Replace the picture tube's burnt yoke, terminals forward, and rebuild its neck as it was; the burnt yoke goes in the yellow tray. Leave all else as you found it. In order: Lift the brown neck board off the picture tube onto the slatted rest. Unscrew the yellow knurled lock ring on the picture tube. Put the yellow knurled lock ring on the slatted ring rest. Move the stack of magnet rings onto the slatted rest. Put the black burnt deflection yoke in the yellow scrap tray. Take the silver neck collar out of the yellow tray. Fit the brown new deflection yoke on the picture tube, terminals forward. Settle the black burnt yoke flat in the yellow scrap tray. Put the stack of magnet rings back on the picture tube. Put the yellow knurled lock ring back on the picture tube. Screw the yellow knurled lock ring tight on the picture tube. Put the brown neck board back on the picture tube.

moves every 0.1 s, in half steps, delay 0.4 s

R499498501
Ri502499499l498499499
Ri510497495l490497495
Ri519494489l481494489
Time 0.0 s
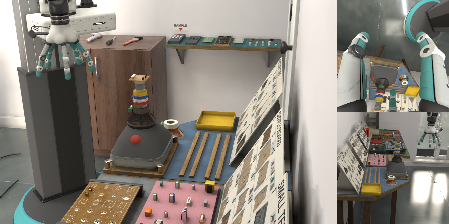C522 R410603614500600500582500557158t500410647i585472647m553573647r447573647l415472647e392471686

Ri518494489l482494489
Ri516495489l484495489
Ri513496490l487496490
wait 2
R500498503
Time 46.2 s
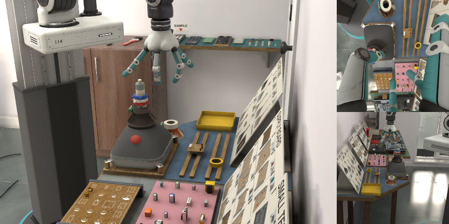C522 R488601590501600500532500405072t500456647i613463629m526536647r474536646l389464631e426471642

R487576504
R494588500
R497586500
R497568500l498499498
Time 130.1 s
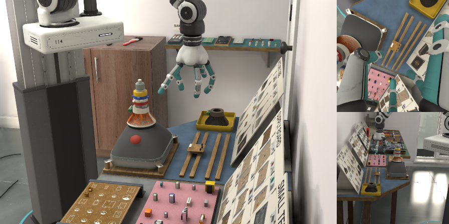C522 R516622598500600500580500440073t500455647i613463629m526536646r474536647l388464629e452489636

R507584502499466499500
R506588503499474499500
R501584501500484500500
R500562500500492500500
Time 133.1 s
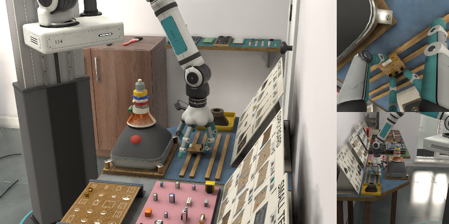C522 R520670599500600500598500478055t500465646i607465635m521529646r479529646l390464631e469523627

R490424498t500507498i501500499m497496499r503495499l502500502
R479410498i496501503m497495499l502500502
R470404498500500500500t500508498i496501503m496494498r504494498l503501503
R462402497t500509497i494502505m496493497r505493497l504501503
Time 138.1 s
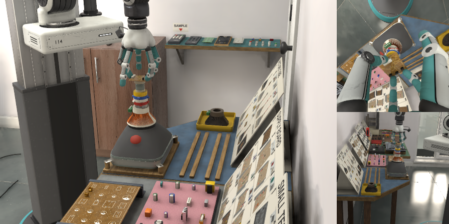C522 R474604594500600500598500479050t500469646i590471644m519529647r481528647l411471645e422469643

R496496501t500490500i509497493m506508500r494507500l490497492
R496486501t500497500m502503500
R497472503
R493450507t500501500
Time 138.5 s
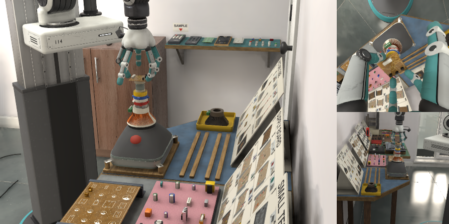C522 R474604594500600500598500479078t500452647i608465633m527538647r473538647l392465633e422469643

R483434514
R462434533
R446444550
R440458556
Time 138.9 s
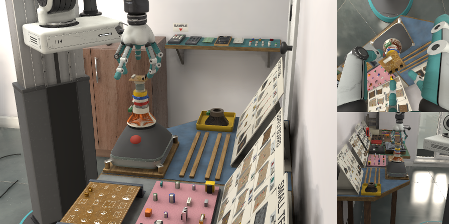C522 R474598594500600500598500479081t500451647i613463629m528539646r471539646l388464630e418467647

R443468553
R458480540
R474488525
R487494509
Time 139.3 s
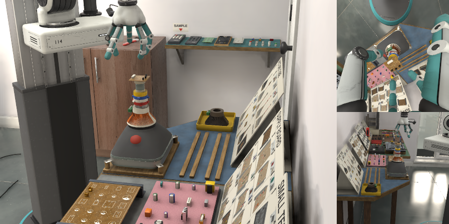C522 R462585606501600499598499479081t500452646i613463629m528539646r471539646l387464629e404462660

hold
hold
hold
hold
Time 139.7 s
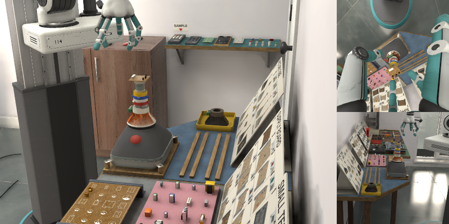C522 R457582610500600500598500479081t500452646i613463629m528539646r471539646l387464629e396461667

hold
hold
hold
hold
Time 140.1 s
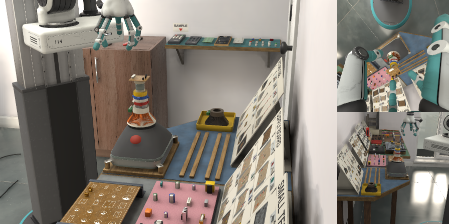C522 R457582610500600500598500479081t500452646i613463629m528539646r471539646l387464629e397461667

hold
hold
hold
hold
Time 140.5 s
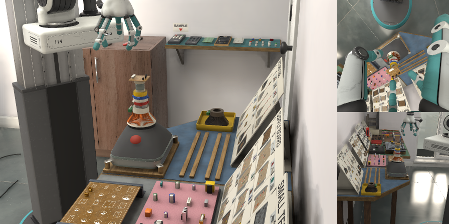C522 R457582610500600500598500479081t500452646i613463629m528539646r471539646l387464629e397461667

hold
hold
hold
hold
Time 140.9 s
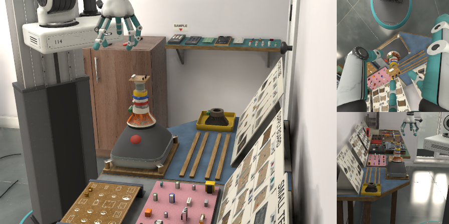C522 R457582610500600500598500479081t500452646i613463629m528539646r471539646l387464629e397461667

done
